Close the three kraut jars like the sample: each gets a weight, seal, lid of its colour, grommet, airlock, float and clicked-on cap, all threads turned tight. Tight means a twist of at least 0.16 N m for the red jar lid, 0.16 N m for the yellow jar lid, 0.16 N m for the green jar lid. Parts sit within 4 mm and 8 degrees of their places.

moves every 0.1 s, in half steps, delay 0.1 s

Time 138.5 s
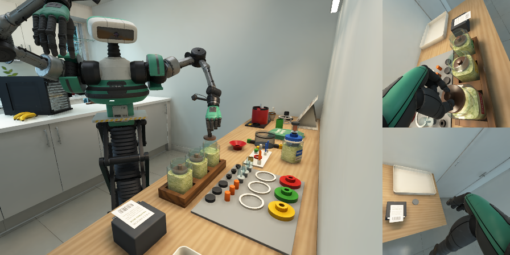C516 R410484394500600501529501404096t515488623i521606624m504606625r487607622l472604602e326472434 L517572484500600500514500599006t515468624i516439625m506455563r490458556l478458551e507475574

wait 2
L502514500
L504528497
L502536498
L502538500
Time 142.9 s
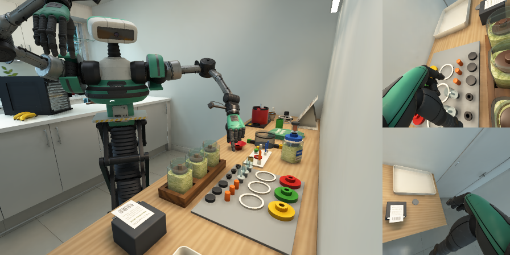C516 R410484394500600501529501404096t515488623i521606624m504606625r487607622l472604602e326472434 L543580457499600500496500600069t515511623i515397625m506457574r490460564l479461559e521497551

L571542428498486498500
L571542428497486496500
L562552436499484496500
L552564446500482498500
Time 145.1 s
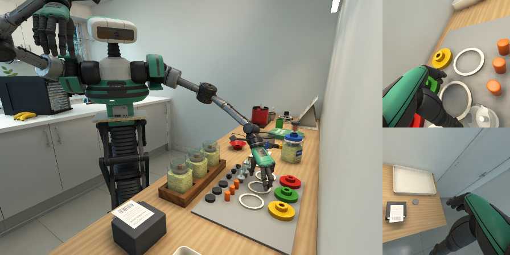C516 R410485394500600501529501404096t515488623i521606624m504606625r487607622l472604602e326472434 L565609434500600499474501597096t515512623i523395624m506401625r490460566l479461559e516525520

hold
hold
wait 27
L502514502
L502528502
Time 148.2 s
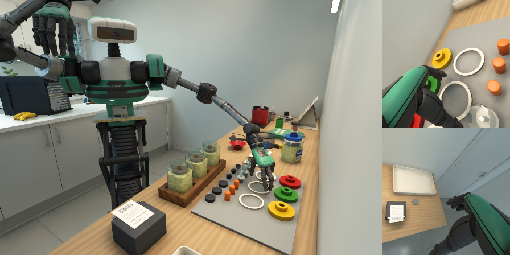C516 R410484394500600501529501404096t515488623i521606624m504606625r487607622l472604602e326472434 L565610434500600499474501597096t515512623i523394624m506394625r490460566l479461559e516526519

L500534500
L500528500
L502516500500500498500
hold
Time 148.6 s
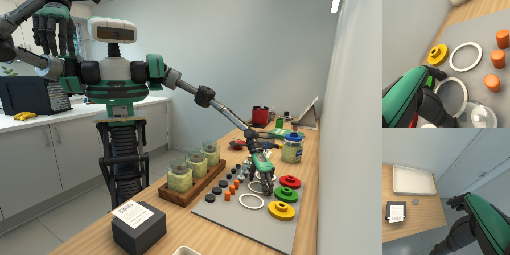C516 R410485394500600501529501404096t515488623i521606624m504606625r487607622l472604602e326472434 L565616434500600499474501597096t515512623i523394624m507394625r490460566l479461559e513530515

hold
Lt500492501i500503501m500503500
L500502500t500490501i500508501m500509500
Lt500491501i500511501m500512500
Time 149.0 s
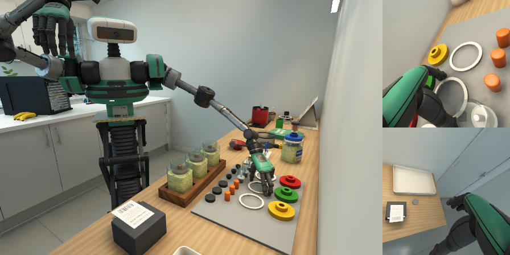C516 R409484394500600501529501404096t515488623i521606624m504606625r487607622l472604602e326472434 L565616434501600499474501597095t515507624i523398626m507395625r490460566l479461559e513530515

Lt500493501i500505500
Lt500497501i500498500m500506501
Lt500494501i500502500m500501500
Lt500489502i500506501m500504501r500500499l500499499
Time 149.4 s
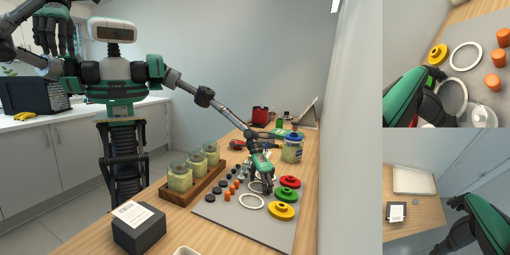C516 R409484394500600501529501404096t515488623i521606624m504606625r487607622l472604602e326472434 L565616434501600499474501597088t515505624i523401626m507402625r490460566l479461559e513530515

Lt500483501i500508501m500507500r500500497l501500497
Lt500481501i500507501m499508500
Lr500500497l501500497
Lt501483501i499508501r500500497l500500497
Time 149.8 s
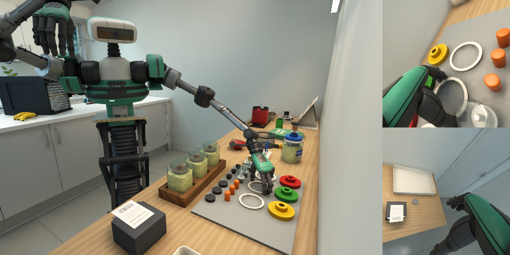C516 R409484394500600501529501404096t515488623i521606624m504606625r487607622l472604602e326472434 L565616434501600499474501597085t515503624i524403625m506402625r490460563l479461556e513529515

Lm500508500
Lr500500497l500500498
L500500500
L500486500r500499497l500499498
L500466500
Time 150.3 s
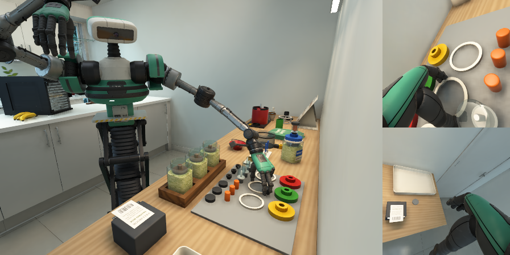C516 R409485394500600501529501404096t515488623i521606624m504606625r487607622l472604602e326472434 L565616434501600499474501597085t515503624i524403625m506402625r491460559l479461553e514529516

L498438502e528456537
L491416504498502500500r499499499l500499499e532442546
L477408509500504500500
L462410514500506502500
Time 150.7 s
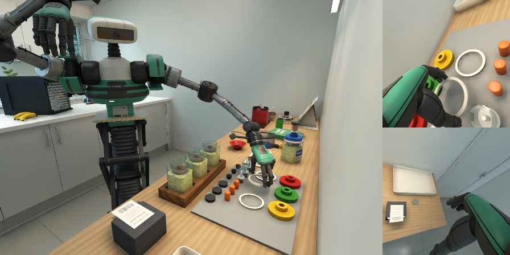C516 R410484394500600501529501404096t515488623i521606624m504606625r487607622l472604602e326472434 L564602434501600498475502597085t515503624i524403625m506402625r490459557l479460552e520518526

L441426520500506502500r500499499l500499499
L424442526500506502500
L412454528500508500500
L408460531500508500500
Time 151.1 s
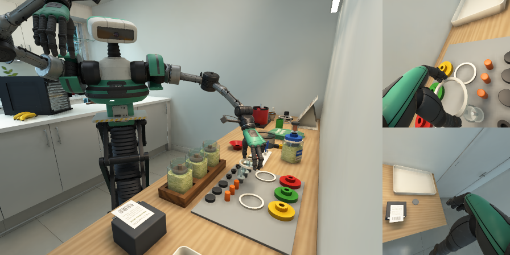C516 R410485394500600501529501404096t515488623i521606624m504606625r487607622l472604602e326472434 L551587439501600499479502598085t515503624i524403625m506402625r490458556l478458551e522506540

L408464531500506502500
L408464529500506502500
L406466530500508502500
L404470530500508502500
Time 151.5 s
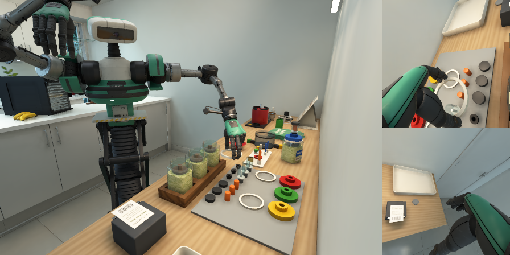C516 R410484394500600501529501404096t515488623i521606624m504606625r487607622l472604602e326472434 L534580445501600498484502599085t515503624i524403625m506402625r490458556l478458551e522500548

L404476530502506502500
L404484530502506502500
L410494529500506500500
L420500527500506500500
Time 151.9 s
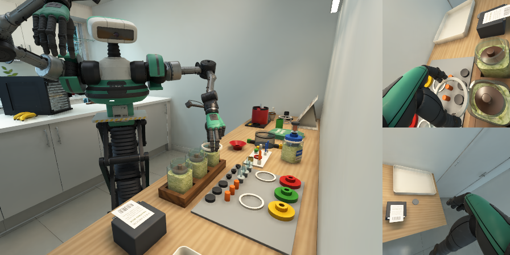C516 R410485394500600501529501404096t515488623i521606624m504606625r487607622l472604602e326472434 L511574453501600499489501599085t515503624i524403625m506402625r490458556l478458551e520492555

L440502518500506502500
L464504512
L483502506
hold
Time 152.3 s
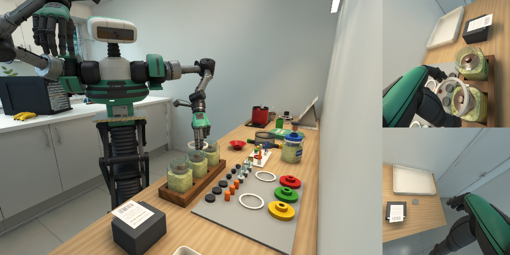C516 R410484394500600501529501404096t515488623i521606624m504606625r487607622l472604602e326472434 L500575456500600499492502600085t515503624i524403625m506402625r490458556l478458551e519491556

hold
hold
L500510498
L498522498
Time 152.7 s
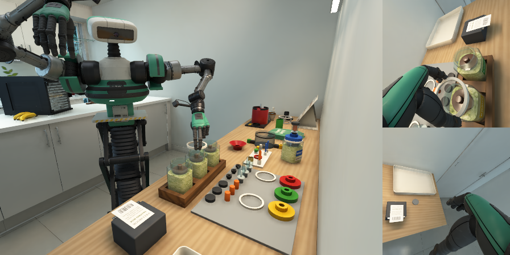C516 R410484394500600501529501404096t515488623i521606624m504606625r487607622l472604602e326472434 L499575456500600499492501600085t515503624i524403625m506402625r490458556l478458551e519492556

L500526498
L500526498
L500522500
L500518500
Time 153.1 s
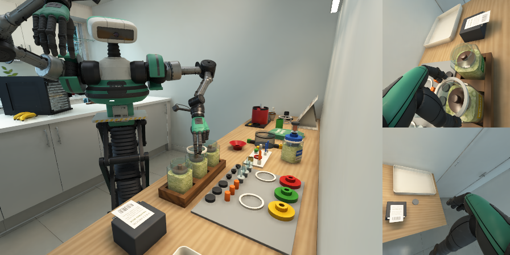C516 R410485394500600501529501404096t515488623i521606624m504606625r487607622l472604602e326472434 L499581456500600499492501600085t515503624i524403625m506402625r490458556l478458551e520494554

hold
L500502500
hold
hold
L500506500
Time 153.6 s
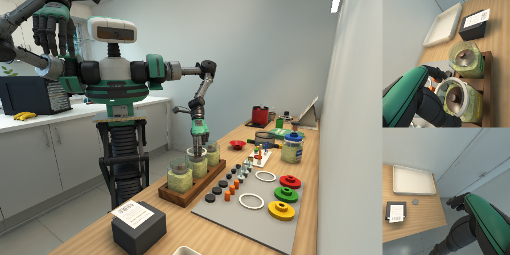C516 R410484394500600501529501404096t515488623i521606624m504606625r487607622l472604602e326472434 L499582456500600499492501600085t515503624i524403625m506403625r490458556l478458551e520495553

L500514500
L500516500
L500514500t500488501i499506501m500506500r500499500
L500508500t500496500i500502500m500502500
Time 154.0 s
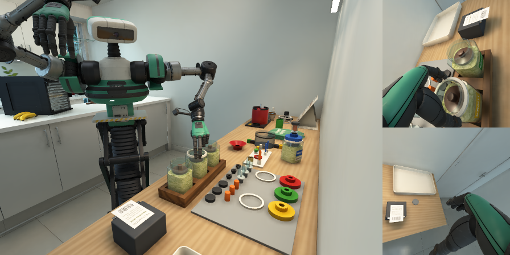C516 R410485394500600501529501404096t515488623i521606624m504606625r487607622l472604602e326472434 L499585456500600499492501600085t515503624i523403625m506403625r490458556l478458551e521496552

L500504502t500501500i500499500m500499500r500501500
L501502504t500501500i500499500m500498500r500501500
L501500504t500501500i500498500m500498500
L500496502t500502500i500498500m500498500
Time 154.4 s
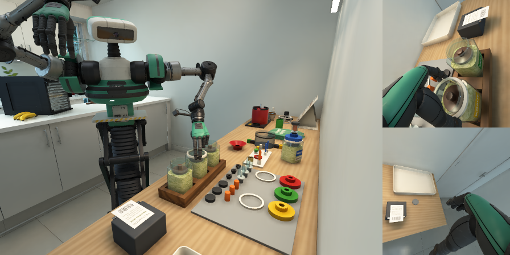C516 R410485394500600501529501404096t515488623i521606624m504606625r487607622l472604602e326472434 L499585457500600499492501600089t515505624i524401625m506400625r490458556l478458551e521496553

L498490502t500506500i500495500m500495500r500500501l500501501
L498476500i500495499m500494500r500502503l500501503
L502460500t500500501i500500501m500500501r500501506l501502506
L515450501500492500500t500502499i500498499m500498500
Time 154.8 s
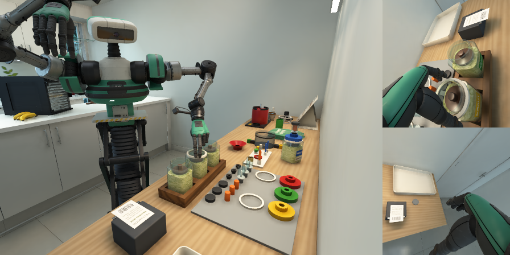C516 R410485394500600501529501404096t515488623i521606624m504606625r487607622l472604602e326472434 L499581457500600499492501600096t515510624i524396625m506395625r490460559l478460554e520494554

L527448501500484500500i500499500r500500503l500501502e492482520
L545466501500474500500r500500502l500500502e493492518
L559488500500466500500m500499500r500500502
L567500500500462500500l501501502
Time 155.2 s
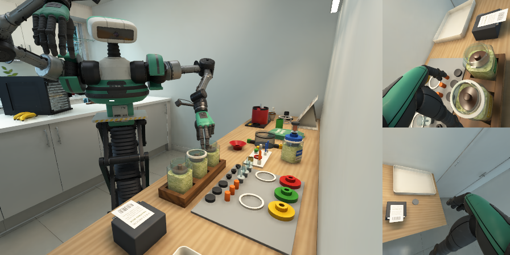C516 R409485394500600501529501404096t515488623i521606624m504606625r487607622l472604602e326472434 L508574457500600499474501597096t515512623i524395624m506394625r490460563l478461557e519491558

L567502500500462500500r500500502l500500502
L568504502500462500500r500500502l500500502
L566506501500462498500
L566506501500462498500
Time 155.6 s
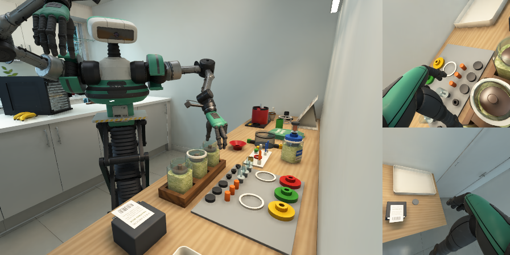C516 R410484394500600501529501404096t515488623i521606624m504606625r487607622l472604602e326472434 L523575457501600499448501585096t515512623i524395625m507394625r490460566l478461559e519492557

L566510501500462500500
L564514501500462500500
L564516501500462500500
L563518499500462498500
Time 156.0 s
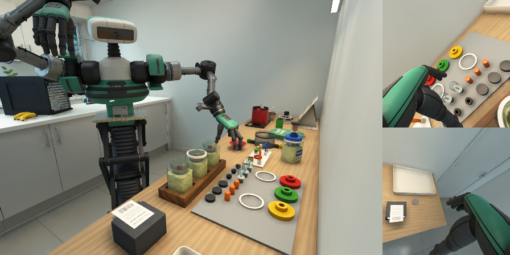C516 R410485394500600501529501404096t515488623i521606624m504606625r487607622l472604602e326472434 L537577457500600499426501567096t515512623i524395625m507394625r490460566l478461560e520495553

L563520499500462498500
L562520502500462500500
L562520502500462500500
L561522500500462498500
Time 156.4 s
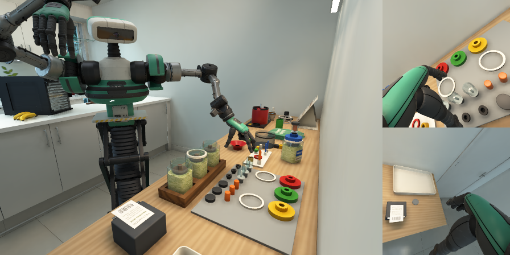C516 R410485394500600501529501404096t515488623i521606624m504606625r487607622l472604602e326472434 L551582457501600499410501544096t515512623i524395625m507394625r490460566l478461560e522500547

L563522499500462498500
L571524500500464500500
L578526500500464500500
L574526501500462498500
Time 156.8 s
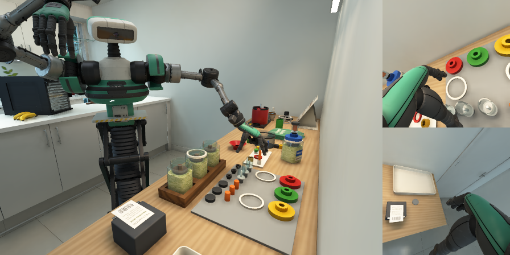C516 R410484394500600501529501404096t515488623i521606624m504606625r487607622l472604602e326472434 L566588457500600500402500517096t515512623i524395625m507394625r490460566l478461560e522507539

L562522502500462498500
L543518499500462498500
L526520499500462498500
L518532500500462500500e491526449
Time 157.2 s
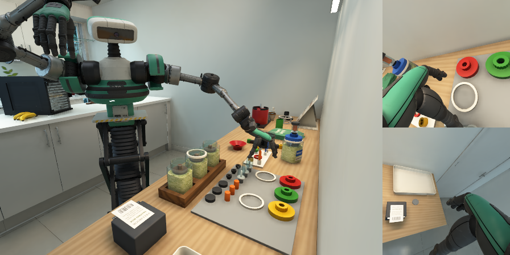C516 R410484394500600501529501404096t515488623i521606624m504606625r487607622l472604602e326472434 L576593457501600500401501489096t515512623i524395625m507394625r490460566l478461560e521514529

L518548500500462500500e486530442
L518562498500466498500
L516568499500470498500
L510552500500478500500
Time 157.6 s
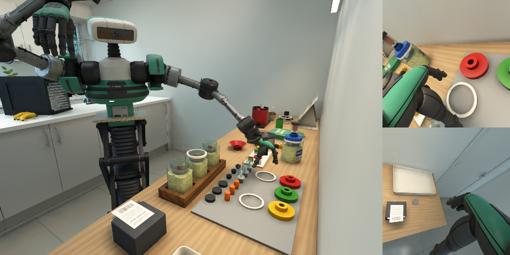C516 R410485394500600501529501404096t515488623i521606624m504606625r487607622l472604602e326472434 L580605457501600500407501464096t515512623i524395625m507394625r490460566l478461560e517522516

L504528501500486500500
L502508500
L500500500
hold
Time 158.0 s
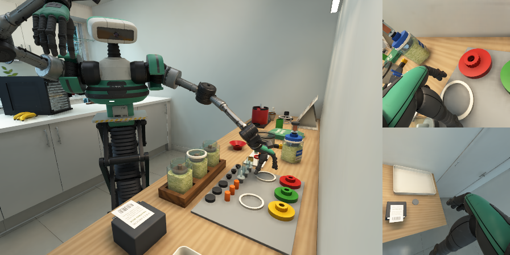C516 R410484394500600501529501404096t515488623i521606624m504606625r487607622l472604602e326472434 L581609457501600500409501458096t515512623i524395625m507394625r490460566l478461560e515525511

hold
L500510498
L500522498
L499526496
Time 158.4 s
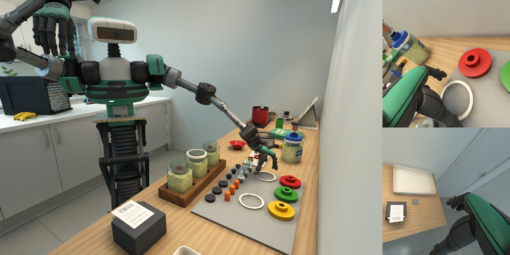C516 R410485394500600501529501404096t515488623i521606624m504606625r487607622l472604602e326472434 L581611456501600500409501458096t515512623i524395625m507394625r490460566l478461560e514526510

L500524498
L500522498
L500518500
L500510500
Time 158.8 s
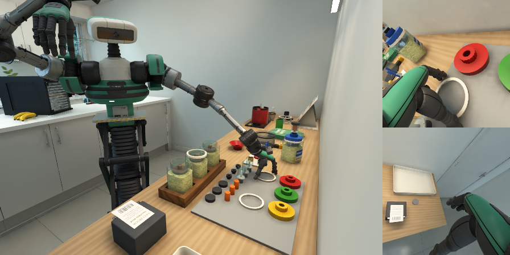C516 R410485394500600501529501404096t515488623i521606624m504606625r487607622l472604602e326472434 L581616456501600500409501458096t515512623i524395625m507394625r490460566l478461560e511529506

hold
hold
Lt500494502i500503501m500504501
Lt500491502i500508501m500509500
Li500511501m500512501
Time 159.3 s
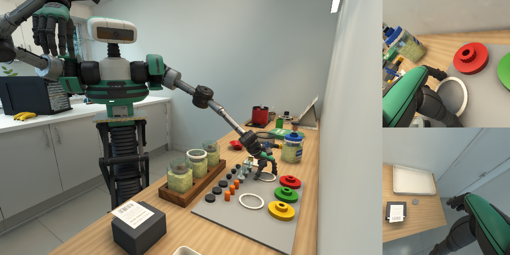C516 R409484394500600501529501404096t515488623i521606624m504606625r487607622l472604602e326472434 L581616456501600500409501458096t515510623i524397625m507395625r490460566l478461560e511529506

Li500504500m500511500
Lt500499501i500498500m500506501
Lt500501501m500506500
Lt500499501i500502500m500502500
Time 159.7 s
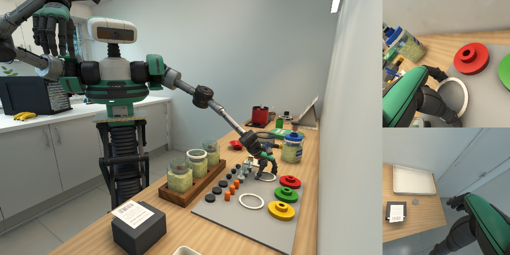C516 R409484394500600501529501404096t515488623i521606624m504606625r487607622l472604602e326472434 L581616456501600500409501458091t515507624i524401626m507401625r490460566l478461560e511529506

Lt500492502i500506500m500505500r500500498l501500498
Lt501486503i500508501m500507501r500500497
Lt501485503i500507501m500508501l501500497
Lt501485503i499507501m500508501r500500497
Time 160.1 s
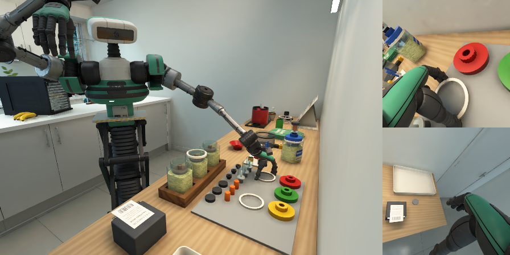C516 R409484394500600501529501404096t515488623i521606624m504606625r487607622l472604602e326472434 L581616456501600500409501458088t514506625i524404626m507402625r490460564l479461558e511529506

Lt501486502r500500497l501500497
hold
Lr500500497l500500498
Ll500500498
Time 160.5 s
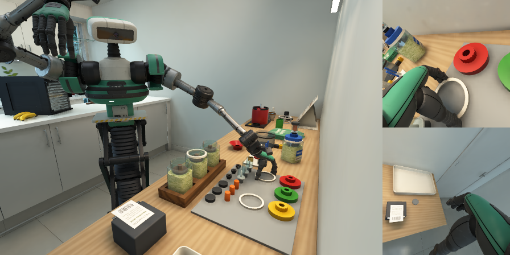C516 R409484394500600501529501404096t515488623i521606624m504606625r487607622l472604602e326472434 L581616456501600500409501458086t515505625i524404626m507403625r491460561l480461555e511529506

L500500500
L498486500i500508501m500508500r499499498l500499498
L500466500500500500500
L498440502500504500500
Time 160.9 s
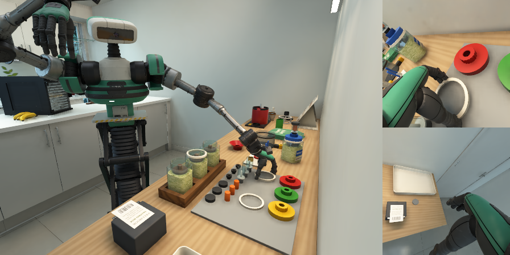C516 R410485394500600501529501404096t515488623i521606624m504606625r487607622l472604602e326472434 L581613456501600500409501458086t515505625i524405626m507404625r490459558l479460552e513527509

L495424503500512500500m500507500r500499498l500499499
L491428506500524500500
L487438507500534500500
L481450508500538502500
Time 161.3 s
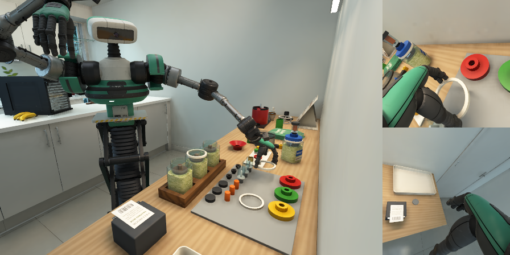C516 R410484394500600501529501404096t515488623i521606624m504606625r487607622l472604602e326472434 L579598457502600500404502473086t515505625i524405626m507404625r490458556l478459551e520518523

L478458511500538502500t500486502i499508501r500498499l500499500
L468462515500538500500
L459462517500538500500
L450466523500538502500
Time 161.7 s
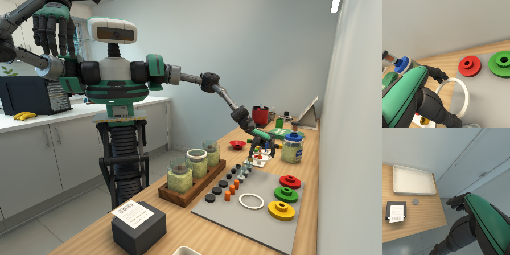C516 R410485394500600501529501404096t515488623i521606624m504606625r487607622l472604602e326472434 L572589460502600500400502501086t515505625i524405626m507404625r490457555l478458551e522509537

L444468526500536502500
L444472524500536502500
L446474523502538502500
L448476523500538500500
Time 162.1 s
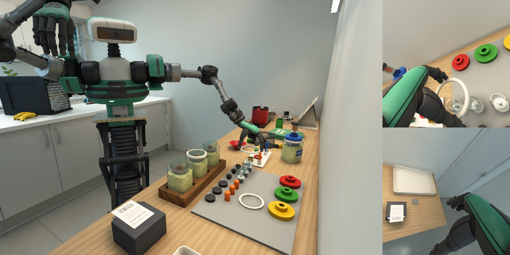C516 R410484394500600501529501404096t515488623i521606624m504606625r487607622l472604602e326472434 L560583465501600500404501529086t515505625i524405626m507404625r490457555l478458551e521499549

L448476523500538500500
L448476523500538502500e483460546
L448476523500538502500e481464545
L447478521500536502500
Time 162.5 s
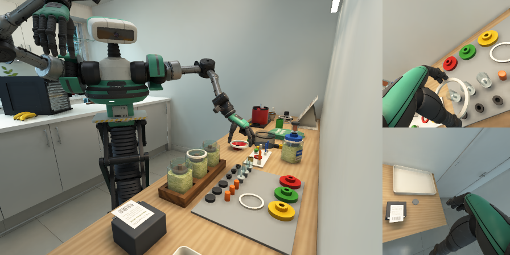C516 R410485394500600501529501404096t515488623i521606624m504606625r487607622l472604602e326472434 L549578470501600500416501555086t515505625i524405626m507404625r490457555l478458551e518490560

L446480523500536502500
L446486523500538500500
L446488523500538500500
L446494523500538502500
